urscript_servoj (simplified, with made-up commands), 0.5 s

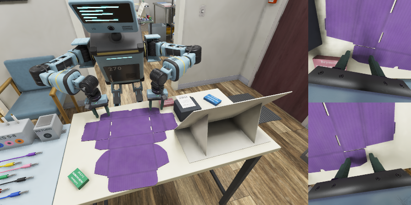R joints 122 33 -90 100 92 -85 66, 519 -118 20, 0 9 -100, 1 -100 -9, 56. L joints 130 43 -100 103 -82 81 -121, 518 193 24, 0 -8 -100, 0 -100 8, 56. Torso joints 343. Base. Camera 1202 92 618, -77 10 -62, 15 99 -2
right: servoj([2.1345, 0.5730, -1.5789, 1.7422, 1.6134, -1.4834, 1.1578])
right: rq_move(126)
left: servoj([2.2642, 0.7503, -1.7396, 1.7938, -1.4380, 1.4131, -2.1184])
left: rq_move(126)
set_torso([0.343])
set_base([0.000, 0.000, 0.0000])

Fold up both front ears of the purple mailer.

right: servoj([2.1112, 0.5598, -1.5887, 1.7262, 1.5915, -1.4674, 1.1521])
left: servoj([2.2389, 0.7392, -1.7506, 1.7898, -1.4687, 1.3926, -2.1100])
